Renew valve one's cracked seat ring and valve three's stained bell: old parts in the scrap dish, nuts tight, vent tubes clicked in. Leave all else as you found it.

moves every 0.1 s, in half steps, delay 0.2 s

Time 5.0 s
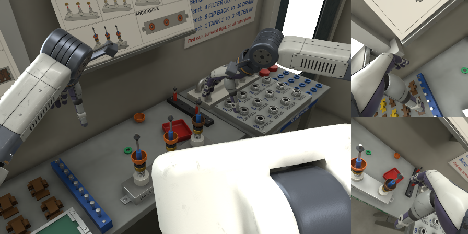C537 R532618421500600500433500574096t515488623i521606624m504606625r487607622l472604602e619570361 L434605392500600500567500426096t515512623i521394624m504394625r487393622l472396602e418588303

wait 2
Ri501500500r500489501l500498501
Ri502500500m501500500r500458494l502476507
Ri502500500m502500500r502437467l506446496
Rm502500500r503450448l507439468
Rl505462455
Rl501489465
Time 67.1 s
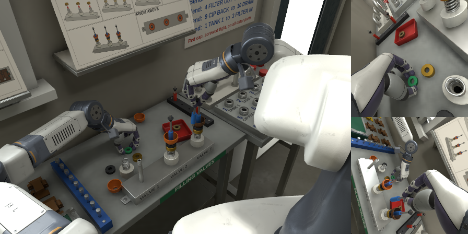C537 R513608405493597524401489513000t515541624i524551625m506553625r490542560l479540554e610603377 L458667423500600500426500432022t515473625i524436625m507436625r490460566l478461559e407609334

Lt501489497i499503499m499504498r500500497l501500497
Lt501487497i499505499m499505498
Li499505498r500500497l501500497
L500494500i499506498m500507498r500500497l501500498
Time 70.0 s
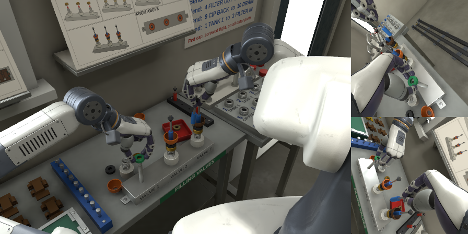C537 R513608405493597524401489513000t515541624i524551625m506553625r490542560l479540554e610603377 L474637384500600500416500446020t515472624i523437625m506437626r490458556l478459551e396598314

L500564500t499489497r500499500
L500570500
L500568500
L500554500
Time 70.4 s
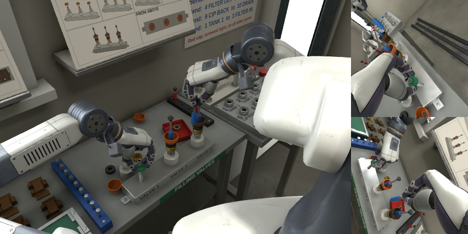C537 R513608405493597524401489513000t515541624i524551625m506553625r490542560l479540554e610603377 L474648384500600499416500446020t514472624i523437625m506436626r490458556l478459551e396602314

L500534500t500492498i500504499m500505498
L500516500t500497500i500501500m500502500
Lt500501500i500499500m500499500
Lt500503500i500497500m500497500
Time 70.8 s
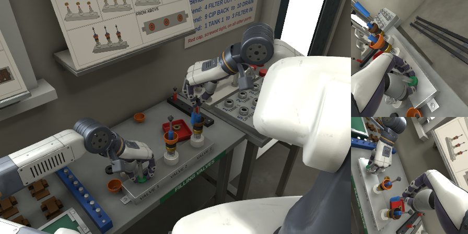C537 R513608405493597524401489513000t515541624i524551625m506553625r490542560l479540554e610603377 L474658384500600499416500446020t514472624i524437625m506436626r490457556l478459551e396604314

Lt500504500i500495500m500494500
Lt501508500i500491500m500490500r500501502l500500503
Lt501505500i500493500m500492500r500502506l500501503
Lm500494499r500501504l501502506
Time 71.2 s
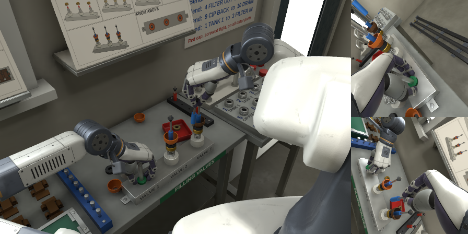C537 R513608405493597524401489513000t515541624i524551625m506553625r490542560l479540554e610603377 L474659384500600500416500446026t513475624i524434625m506433626r490457556l478459551e396604314

Lm500498499l501501504
Lm500501500r500500502l500500503
Ll500500502
Lr500500502
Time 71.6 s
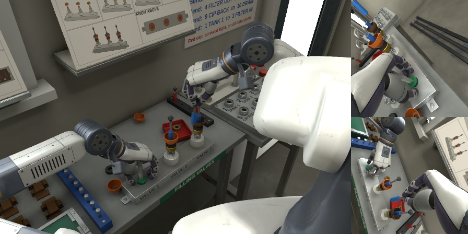C537 R513608405493597524401489513000t515541624i524551625m506553625r490542560l479540554e610603377 L474658384500600500416500446039t514480624i524427625m506425625r490459561l478460556e396604314

Lr500500502
Lr500500502l501500501
Lr500500502
hold
L500492500r500501501l500501501
L500476500r500501501
L500454500e498480499
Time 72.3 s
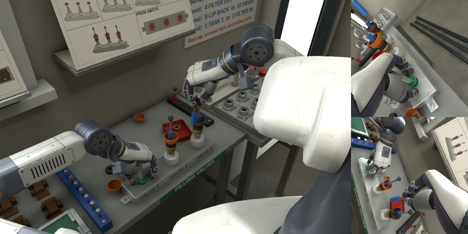C537 R513608405493597524401489513000t515541624i524551625m506553625r490542560l479540554e610603377 L474658384500600500416500446038t514480624i524427625m506427625r490459565l479460559e396604314

L500430500
L500418500
L500420500
L494442506t501508500i500491500m500492500
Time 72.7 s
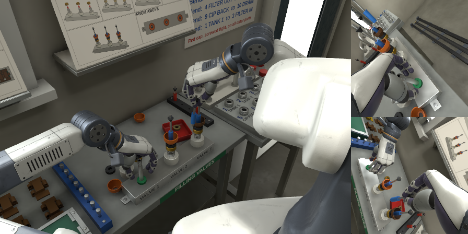C537 R513608405493597524401489513000t515541624i524551625m506553625r490542560l479540554e610603377 L474650384500600500416500446038t514480624i524427625m506427625r490460566l478461560e396601313

L486472517
L475506529m500493500
L464536540i500498500
L458554546
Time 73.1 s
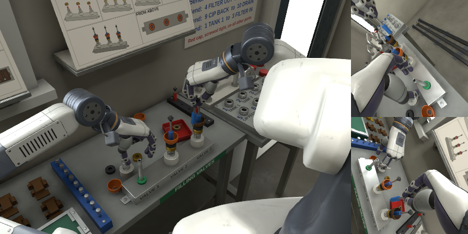C537 R513608405493597524401489513000t515541624i524551625m506553625r490542560l479540554e610603377 L473637385500600500416500446050t515486624i524420625m506421625r490460566l478461560e396598314

L456558549
L463548543
L474534531
L486518517
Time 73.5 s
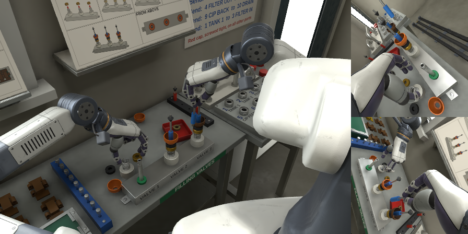C537 R513608405493597524401489513000t515541624i524551625m506553625r490542560l479540554e610603377 L465647394500600499416500446055t515488624i524418625m506418625r490460566l478461560e397601316

L494508506
hold
hold
hold
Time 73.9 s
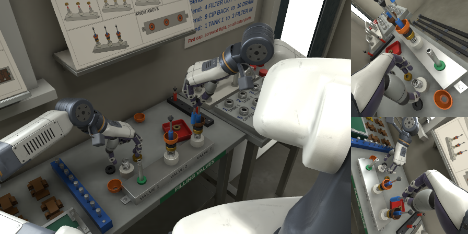C537 R513608405493597524401489513000t515541624i524551625m506553625r490542560l479540554e610603377 L461652398500600499416500446055t515488624i524418625m506418625r490460566l478461560e398603318

L500512500
L500528500
L500546500e500504500
L500554500t500494500i500505500m500505500
L500548500
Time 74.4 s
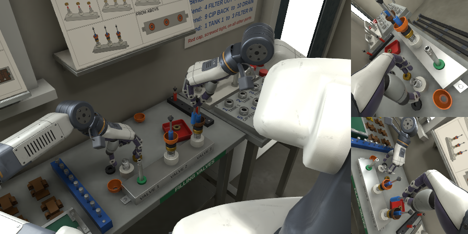C537 R513608405493597524401489513000t515541624i524551625m506553625r490542560l479540554e610603377 L461654398500600500416500446055t515488624i524418625m506418625r490460566l478461560e398604318

L500534500i500505500m500505500
L500516500t500496500i500505500m500505500
L499506498t500496500i500505500m500505500
Li500505500m500505500
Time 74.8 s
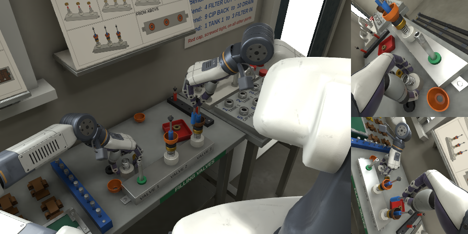C537 R513608405493597524401489513000t515541624i524551625m506553625r490542560l479540554e610603377 L461664399500600500416500446045t515483624i524423625m506423625r490460566l478461560e398605318

L500500500t500496500i500505500m500505500
Lt500501500i500505500m500500499
Lt500495499i500501500m500502499
Lt500490498i499502499m500504498r500499498l501499498
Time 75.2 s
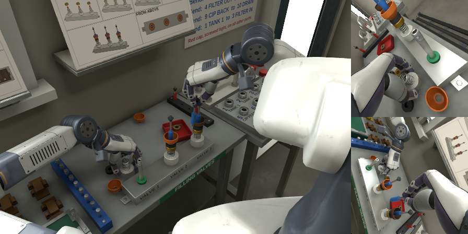C537 R513608405493597524401489513000t515541624i524551625m506553625r490542560l479540554e610603377 L461664398500600500416500446037t515481625i524429626m506428626r490460566l478461560e398606318

Lr500500497
Li499503499r500500497l501499497
L500492500t501491499i500505499m500505499r500500497
L500476500r500500497l501500498
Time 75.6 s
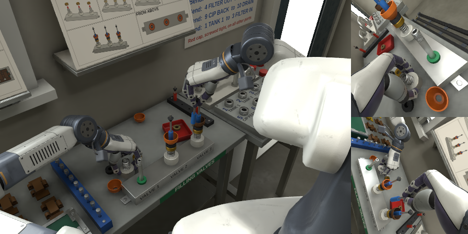C537 R513608405493597524401489513000t515541624i524551625m506553625r490542560l479540554e610603377 L461664398500600500416500446036t515480624i524428625m506428625r490459564l479461558e398606318

L500452500t501490498r500500497l500500498
L500428500m500505499r500500497l500500498
L502410499i499505499l500500498
L505400494t501489498i499506499m500506498r500499497l500499498
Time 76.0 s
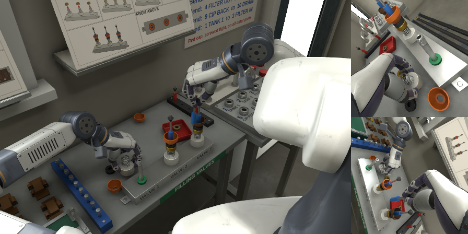C537 R513608405493597524401489513000t515541624i524551625m506553625r490542560l479540554e610603377 L461660398500600500416500446036t515480624i524429625m506428625r490460561l479460556e398604318

L511398488t501487498m500507498l500499498
Re498500501 L519400480l500499498e500466500
L530420468r500499499
L540448454r500499499l500499499
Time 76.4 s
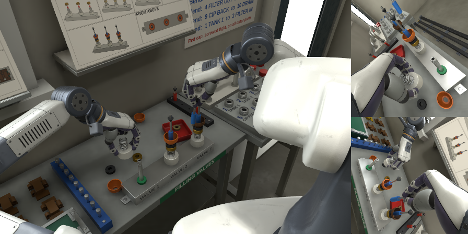C537 R513608405493597524401489513000t515541624i524551625m506553625r490542560l479540554e610603377 L462640397500600500416500446035t515479624i524429625m506428625r490459558l478459553e397600318

L547478448
L545500449
L533514463r499499499
L519526480
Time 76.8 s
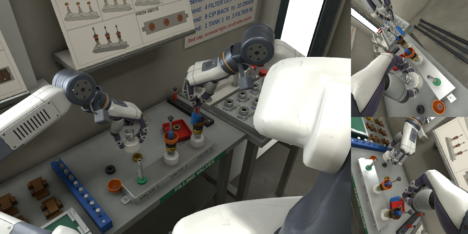C537 R513608405493597524401489513000t515541624i524551625m506553625r490542560l479540554e610603377 L470628389500600500416500446035t515479624i524429625m506428625r490458556l478458551e397595316

L506524494
hold
hold
L500500500
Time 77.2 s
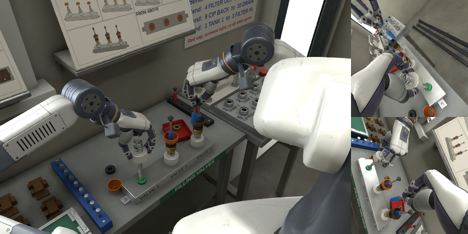C537 R513608405493597524401489513000t515541624i524551625m506553625r490542560l479540554e610603377 L474632383500600500416500446035t515479624i524429625m506428625r489457556l478458551e396597315

hold
L500502500
L498506501
L498512499
L498518499
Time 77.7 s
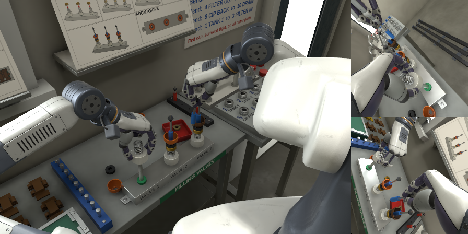C537 R513608405493597524401489513000t515541624i524551625m506553625r490542560l479540554e610603377 L474633384500600500416500446035t515479624i524429625m506428625r489457556l478458551e396597314

L500524500
L500534500
L500542500
L500548500
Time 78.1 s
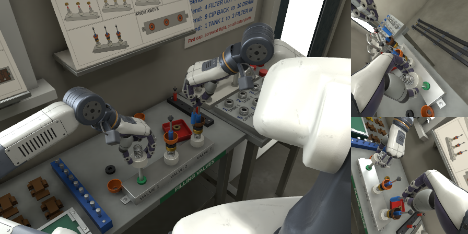C537 R513608405493597524401489513000t515541624i524551625m506553625r490542560l479540554e610603377 L474638383500600499416500446035t515479624i524429625m506428625r489457556l478458551e396598314

L500552500
L500552500
L500548500e500504500
L500538500e500500500
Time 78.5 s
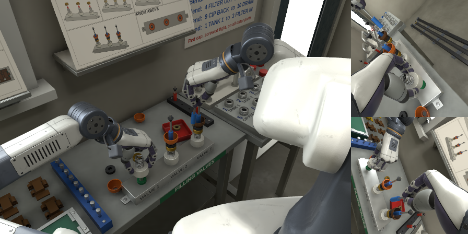C537 R513608405493597524401489513000t515541624i524551625m506553625r490542560l479540554e610603377 L474647383500600499416500446035t515479624i524429625m506428625r489457556l478458551e396601313

L500526500t501491498i499505499m500505498e499506498
L500514500t500497500i500502500m500502500e500506500
Lt500501500i500499500m500499500
Lt500503500i500497500m500496500
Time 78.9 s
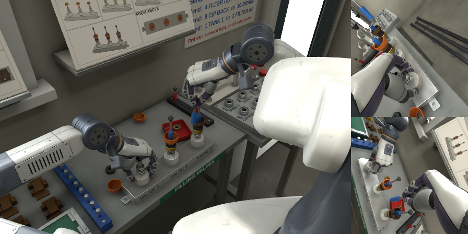C537 R513608405493597524401489513000t515541624i524551625m506553625r490542560l479540554e610603377 L474655383500600500416500446036t516479624i524429625m506428625r489457556l478458551e396602313

Lt500504500i500495500m500495500
Lt500508500i500491500m500491500r500500503l501502502
Lt500506500r500501504l500501503
Lr500502507l501502506
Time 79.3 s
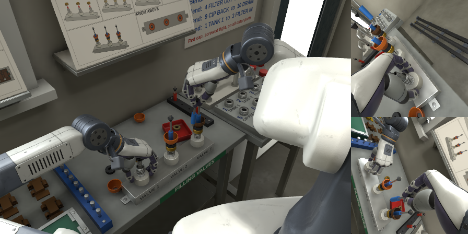C537 R513608405493597524401489513000t515541624i524551625m506553625r490542560l479540554e610603377 L474655384500600500416500446047t515485624i524423625m506422625r489457556l478459552e396602313

Lm500499500r500501504
Lr500499503l500500503
Lr500500502l500500502
Lr500500502
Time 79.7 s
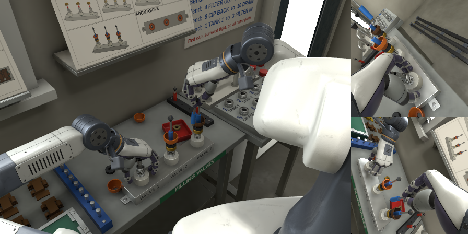C537 R513608405493597524401489513000t515541624i524551625m506553625r490542560l479540554e610603377 L474655384500600500416500446055t515488624i524418625m506418625r490458563l478460558e396602313

hold
Lr500501501l501500501
Lr500501501
hold
L500490500r500500501
L500472500
L500446500
L500424500
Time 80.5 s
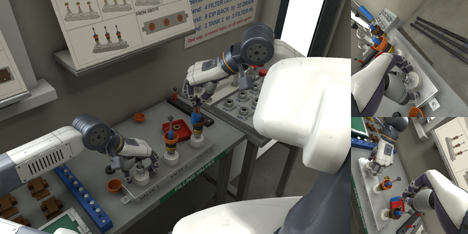C537 R513608405493597524401489513000t515541624i524551625m506553625r490542560l479540554e610603377 L474653384500600499416500446055t515488624i524418625m506418625r490460566l479461559e396601313

L499424504t500495500i500505500m500505500
L498440513
L493478531t500495500i500505500m500505500
L489518554t500498500i499501500m500501500
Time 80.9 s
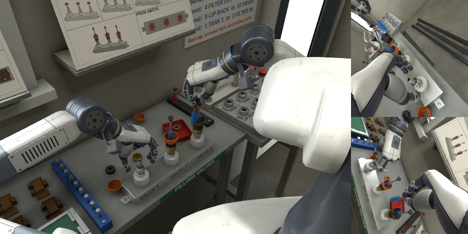C537 R513608405493597524401489513000t515541624i524551625m506553625r490542560l479540554e610603377 L474639384500600500416500446050t516486624i524421625m506421625r490459566l479461559e396598314

L484548572t500494500i499503500m500503500r500500499l500500499
L482564585t500499500i500501500m500501500r500501500l500501500e522516550
L481566589t500494499i500504499m500504499r500500499l500500499e524514551
L482564585t499501500i501500500m500499500r500500501l500500501
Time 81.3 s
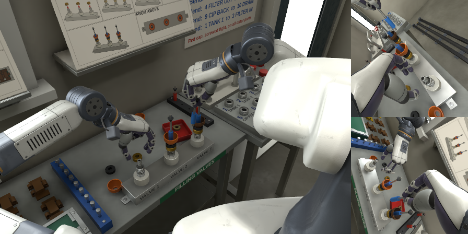C537 R513608405493597524401489513000t515541624i524551625m506553625r490542560l479540554e610603377 L472642394500600499416500446043t516482624i523424625m506424625r490459566l479461559e398600320

L486554571i500499500m500499500
L489538552
L492520530
L497508511
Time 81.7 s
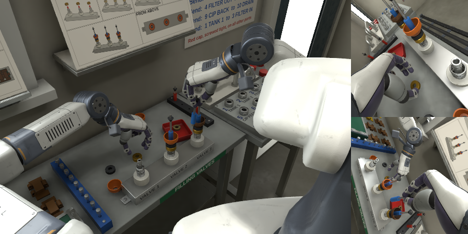C537 R513608405493597524401490513000t515541624i524551625m506553625r490542560l479540554e610603377 L468655411500600499416500446040t515480624i524425625m506425625r490460566l478461560e404604331

hold
hold
hold
L500510500
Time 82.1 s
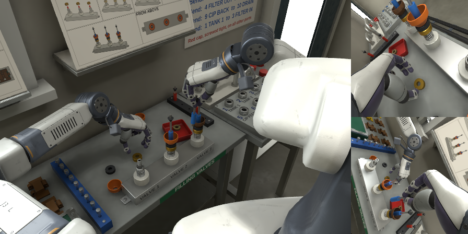C537 R513608405493597524401489513000t515541624i524551625m506553625r490542560l479540554e610603377 L467657415500600500416500446041t515481624i524425625m506425625r490460566l478461560e406605333

L500522500
L499536498
L499542498t500495500i500504500m500504500
L500536500
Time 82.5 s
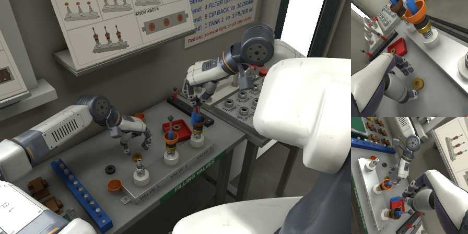C537 R513608405493597524401489513000t515541624i524551625m506553625r490542560l479540554e610603377 L467660415500600500416500446041t515481624i524425625m506425625r490460566l478461560e406606333

L500526500t500495500i500504500m500504500
L500514500t500496500i500504500m500504500
Lt500496500i500504500m500504500
L500502500t500495500i500504500m500504500
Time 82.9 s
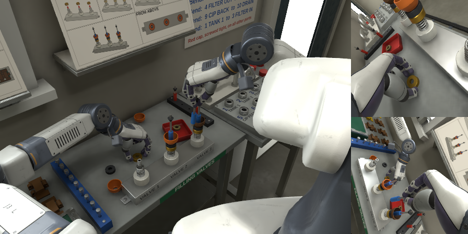C537 R513608405493597524401489513000t515541624i524551625m506553625r490542560l479540554e610603377 L467667414500600500416500446032t515476624i524429625m506429625r490460566l478461560e406609333

Lt500495499i500504500m500504500
Lt500497499i500504500m500504500
Li500499500m501500500
Lt500493498i500501499m500501499r500500499l501500499
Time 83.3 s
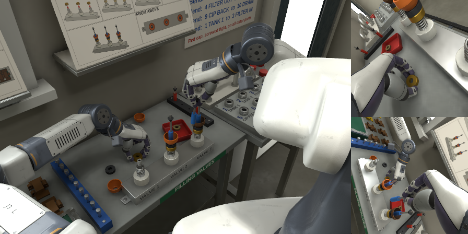C537 R513608405493597524401489513000t515541624i524551625m506553625r490542560l479540554e610603377 L467667414500600500416500446026t515474625i524433625m506433625r490460566l478461560e406609333

Lt501488498i499503499m500503499r500500497l501500497
Lt501488497i499505499m499505498
L500492500t501489498r500500497l501500497
L500476500m500506498r500500497l501500497
L501454489
